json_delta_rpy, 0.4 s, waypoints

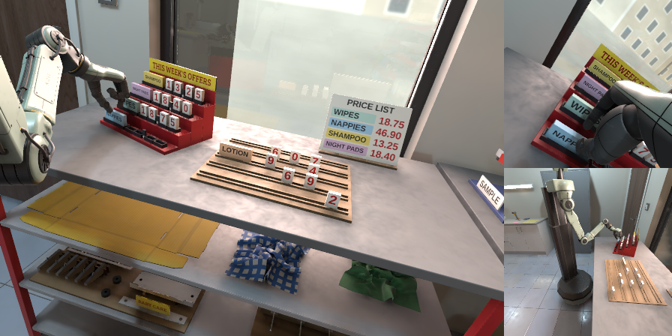R 384 487 931, 24 10 -96, 91 32 26, 9, tips 19 37 149, 21 76 150, 8 54 86, -13 49 79. Base. Camera 173 -541 1269, 55 70 -46, 82 -56 14

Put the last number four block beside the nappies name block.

{"arm": {"position": {"x": 25.0, "y": -64.9, "z": 54.9}, "rotation": {"roll": -0.4, "pitch": 0.2, "yaw": -0.4}, "grip": 0.10, "thumb": {"thumb_x": 0.0, "thumb_y": -2.0, "thumb_z": 0.0}, "index": {"index_x": -1.0, "index_y": 2.0, "index_z": 0.0}, "middle": {"middle_x": 0.1, "middle_y": -1.1, "middle_z": 3.6}, "ring": {"ring_x": 0.0, "ring_y": 0.0, "ring_z": 0.5}}}
